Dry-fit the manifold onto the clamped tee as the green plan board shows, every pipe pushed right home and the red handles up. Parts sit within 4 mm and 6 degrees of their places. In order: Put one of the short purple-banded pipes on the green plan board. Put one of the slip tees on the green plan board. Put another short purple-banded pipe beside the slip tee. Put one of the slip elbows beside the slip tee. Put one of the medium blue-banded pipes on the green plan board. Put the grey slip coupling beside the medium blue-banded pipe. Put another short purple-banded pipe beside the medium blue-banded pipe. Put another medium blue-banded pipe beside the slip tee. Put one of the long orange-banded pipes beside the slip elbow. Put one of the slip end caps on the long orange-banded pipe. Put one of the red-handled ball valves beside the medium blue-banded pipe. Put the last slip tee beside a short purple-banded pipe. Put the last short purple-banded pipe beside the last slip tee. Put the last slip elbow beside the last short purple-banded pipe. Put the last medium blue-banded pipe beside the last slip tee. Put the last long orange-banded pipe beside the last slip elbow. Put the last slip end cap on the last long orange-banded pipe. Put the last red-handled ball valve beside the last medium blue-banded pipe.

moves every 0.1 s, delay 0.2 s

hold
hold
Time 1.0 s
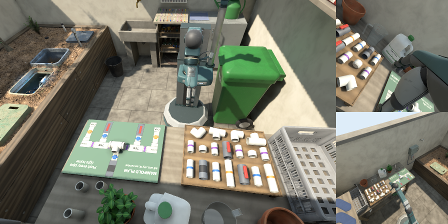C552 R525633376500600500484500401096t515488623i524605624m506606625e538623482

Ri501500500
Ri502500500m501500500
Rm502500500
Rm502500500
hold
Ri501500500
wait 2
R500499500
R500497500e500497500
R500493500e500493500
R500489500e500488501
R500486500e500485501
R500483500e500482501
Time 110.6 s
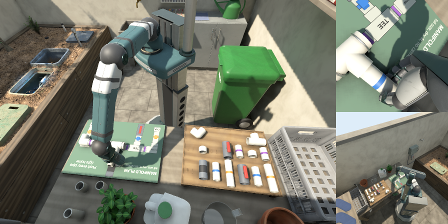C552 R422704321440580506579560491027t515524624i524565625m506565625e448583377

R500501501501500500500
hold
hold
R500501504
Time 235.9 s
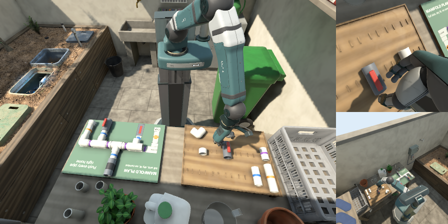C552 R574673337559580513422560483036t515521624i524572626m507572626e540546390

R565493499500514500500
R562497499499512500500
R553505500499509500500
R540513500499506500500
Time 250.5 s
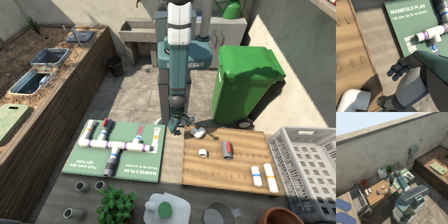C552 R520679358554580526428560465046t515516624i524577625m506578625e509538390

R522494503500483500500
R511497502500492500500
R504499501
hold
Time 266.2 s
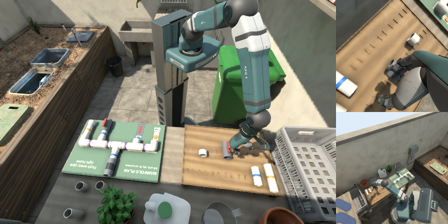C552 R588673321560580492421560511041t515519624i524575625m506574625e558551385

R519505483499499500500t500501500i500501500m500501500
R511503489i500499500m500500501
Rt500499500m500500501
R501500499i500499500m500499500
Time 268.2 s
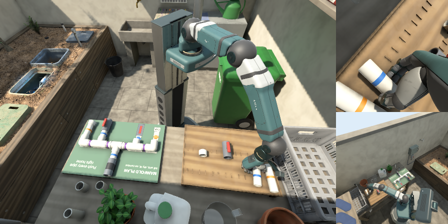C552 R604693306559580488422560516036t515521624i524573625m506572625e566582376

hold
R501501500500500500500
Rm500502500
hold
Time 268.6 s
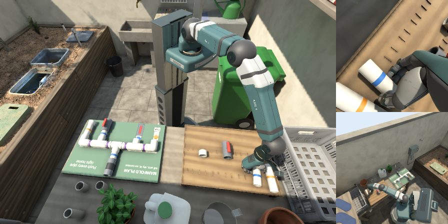C552 R604693306559580487422560517036t515521624i524572625m506572625e566582377

Rt500503500i500497500m500498500
Rt500504500i500496500m500496500
Rt500504500i500496500
Rt500504500i500502500m500496500
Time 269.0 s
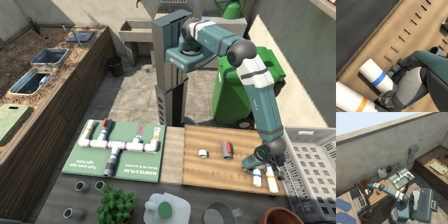C552 R604693306559580487422560517034t515522624i524571625m506571625e566582377

Rt500499500m500496500
Rt500501500i500499500m500501500
Rt501508498i500494499m500497499
Rt501517496i499491498m500495498
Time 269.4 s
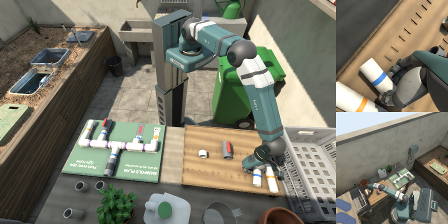C552 R604694306559580487422560517031t515523624i524571625m506568625e566582377

Rt501520495i499490498m500492497
hold
R500499500t502518495i499490498m499491497
R500498500
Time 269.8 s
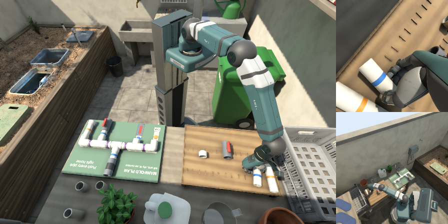C552 R604694306559580487422560517027t515526624i524569625m507568625e566582377

R500497500
hold
hold
hold
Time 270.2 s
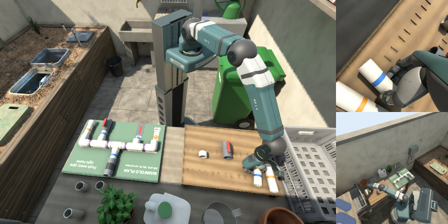C552 R604693306559580487422560517027t515526624i524569625m506567625e566581377

R500489500
R498477500
R492464503
R482458508
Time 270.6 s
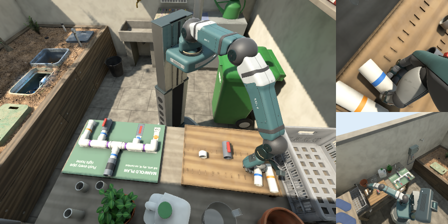C552 R604690306559580487422560517027t515526624i524569625m506567625e566580377

R466462516500499500500
R451474523500498500500
R442488526501498500500
R440497527501498500500
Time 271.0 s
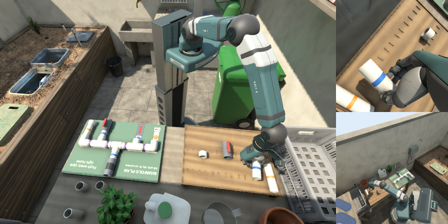C552 R594675311559580487422561516027t515526624i524569625m506567625e561563380

R440502527501498500500
R440503528501497500500
R439503528501497500500
R440503527500498500500
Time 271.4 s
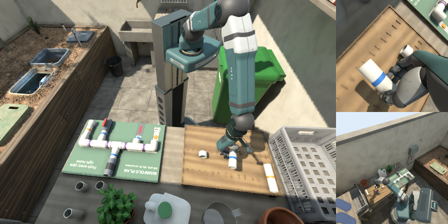C552 R569673322559580489421560514027t515526624i524569625m506567625e549548384

R440503527500498500500
R440503528500497500500
R440504528501497500500
R440503527501497500500
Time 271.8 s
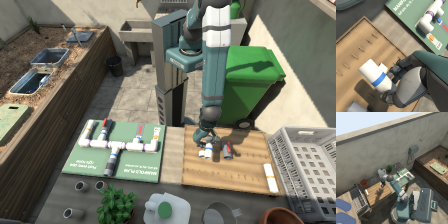C552 R543675333560580491421560511027t515526624i524569625m506567625e535542386

R440503527500498500500
R440503527500498500500
R440504527500497500500
R440504527500497500500
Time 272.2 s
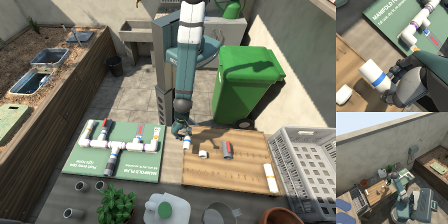C552 R518676345560580494421560508027t515526624i524569625m506567625e520539390

R440504527500498500500
R440503528500498500500
R440503528500497500500
R440504527
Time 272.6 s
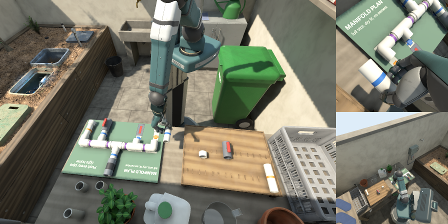C552 R493678356560580496420560505027t515526624i524569625m506567625e504539394

R440506526500498500500
R441511526500498500500
R446522523
R455533518500499500500
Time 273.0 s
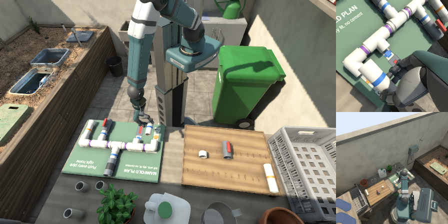C552 R467680368560580498420560502027t515526624i524569625m506567625e488541402

R471539510
R485539503499499501500
R496531499
R500522499
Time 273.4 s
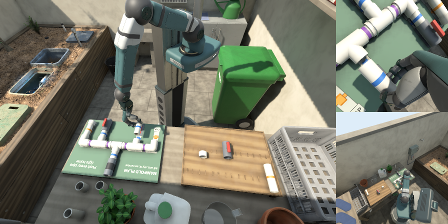C552 R451693374561579499421561502027t515526624i524569625m506567625e474553404

R500511499500500500500
R500504500
hold
hold
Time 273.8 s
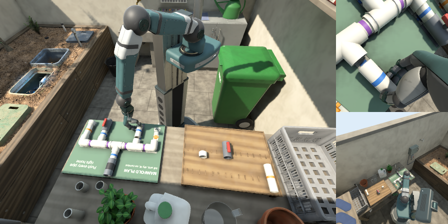C552 R450701374560580500420560501027t515526624i524569625m506567625e471562402

R500502495
R499504491500499501500
R499504491
R500502494500499500500
R500500496
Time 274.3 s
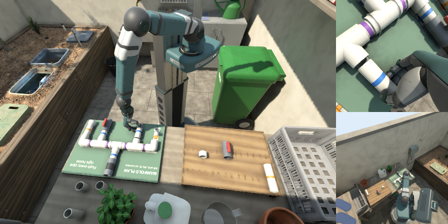C552 R450702372560580500420560500027t515526624i524569625m506567625e471563401

R500499497
R499499498
R499500498
hold
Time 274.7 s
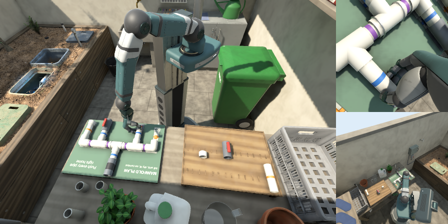C552 R450702370560580500420560500027t515526624i524569625m506567625e471564400

R499501498
R500500497
R500500497
R501500498
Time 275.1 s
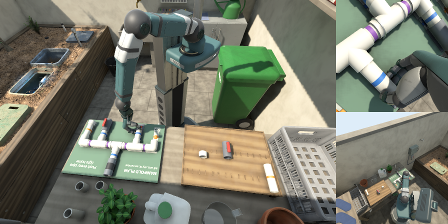C552 R450703370560580500420560500027t515526624i524569625m506567625e471564400

hold
hold
hold
R500499497
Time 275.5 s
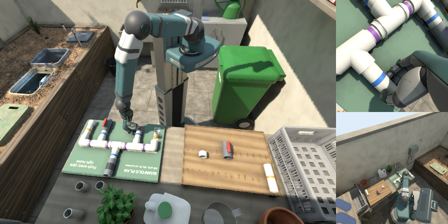C552 R450703369560580500420560500027t515526624i524569625m506567625e471565399

R499499494
R500499492
R500500493
R500500495
hold
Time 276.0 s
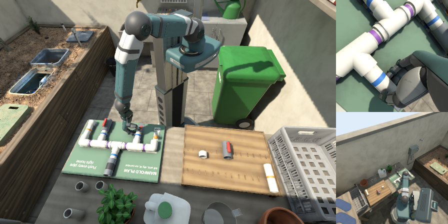C552 R450702367560580500420560500027t515526624i524569625m506567625e472565399

R500500499
hold
hold
hold
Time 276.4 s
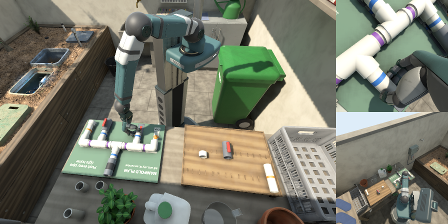C552 R450703365560580500420560500027t515526624i524569625m506567625e472566398

Rt501509498i499495499m500496499
Rt499500500i500499500m500499500
Rt500498500i500502500m500502500
Rt500496500i500504500m500504500
Rt500496500i500505500m500505500
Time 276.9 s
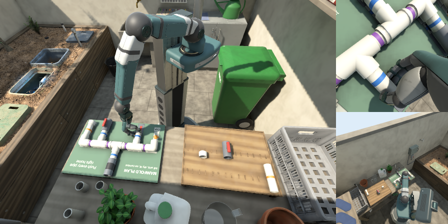C552 R450703365560580500420560500029t515525624i524569625m506568625e472566398

hold
Rt500497500i500501500m500503500
hold
hold
R500499500
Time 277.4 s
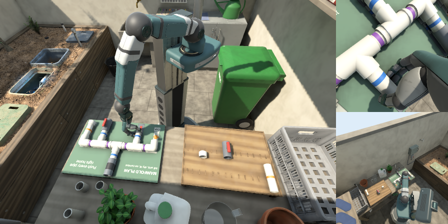C552 R450703365560580500420560500039t515520624i524574625m506573625e472566398

R499498500
R499497500
R498495500
R496493500
R494489501
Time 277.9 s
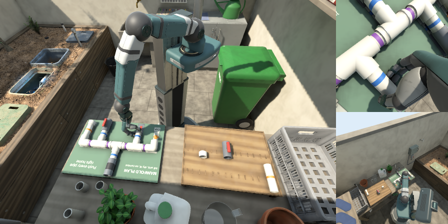C552 R450702365560580500420560500039t515520624i524574625m506574625e472565398

R493485503
R495483506
R497482509
R498486509
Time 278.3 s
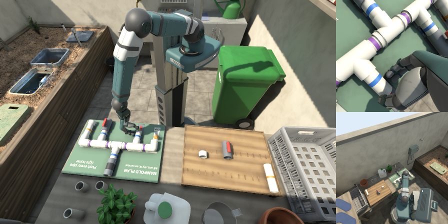C552 R447698366560580500420560500039t515520624i524574625m506574625e472562400

R499493505
hold
hold
R507493498t501501500
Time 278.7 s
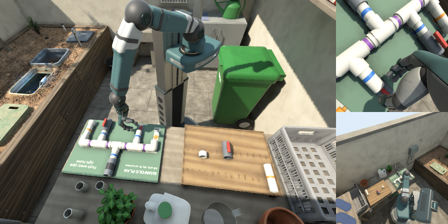C552 R446692369560580500420560500039t515520624i524574625m506574625e473557403

R515486495t501505500i500497500m500498500
R530484489500501500500t500501500i500499500m501500500
R545487484t500504500i500498500m500498500
R556490480t500499500i500501500m500499500
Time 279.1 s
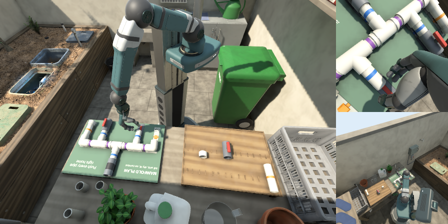C552 R449689368560580500420560500038t515521624i524573625m506574625e475554402

R561492477500501500500
R563494477t500498500
R564494477500501500500
R563494478500501500500i500499500
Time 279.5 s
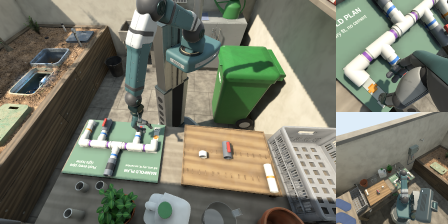C552 R471685360560580499420560501035t515522624i524573625m506572625e488547397

R563494477500502500500
R563495477
R563494477501502500500m500501500
R563494477
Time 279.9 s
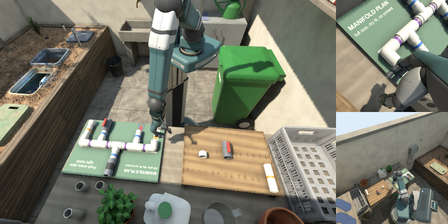C552 R498682350560580498420560502036t515521624i524573625m506572625e504543390

R563494477500501500500
R563494477500502500500
R563494477
R563494477500501500500
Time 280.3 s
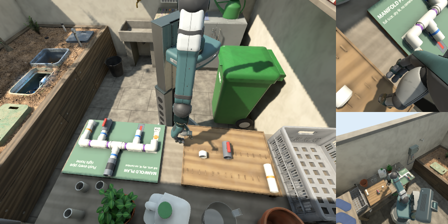C552 R524680341560580497420560504036t515521624i524572625m506573625e522543386

R562494477499501500500
R562494477499502500500
R563495477
R563494477500501500500
